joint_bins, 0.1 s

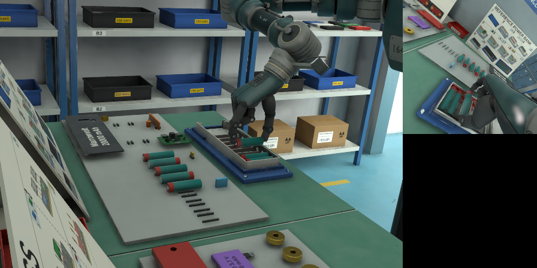R joints 83 40 -101 128 38 -83 95, 463 -42 63, 1 1 -100, 100 0 1, 40, tips 15 10 124, 15 84 125, 6 45 63, -10 42 56, -22 42 51. Torso joints 665. Base. Camera 987 770 419, -42 -84 -35, -90 42 7

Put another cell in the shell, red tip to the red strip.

128 128 128 128 128 128 128 65 128 128 128 128 128 128 128 128 128 128 128 128 128 128 128 128 128 128 128
